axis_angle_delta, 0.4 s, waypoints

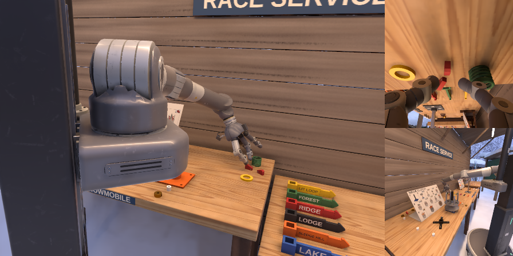R 659 411 54, 32 -42 -85, 82 58 3, 31, tips 0 -28 176, 30 125 157, 0 26 178, -30 125 157. Base. Camera -21 -505 496, 38 88 -27, 92 -38 5

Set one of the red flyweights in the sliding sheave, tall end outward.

position: 0.0 -0.2 -2.3; rotation: -0.02 -0.16 -0.99 1.2; gripper: 1.8; thumb: 0.0 0.7 0.0; index: 0.0 0.0 0.0; middle: 0.0 -0.8 0.0; ring: 0.0 0.0 0.0
base: 0.0 0.0 0.0
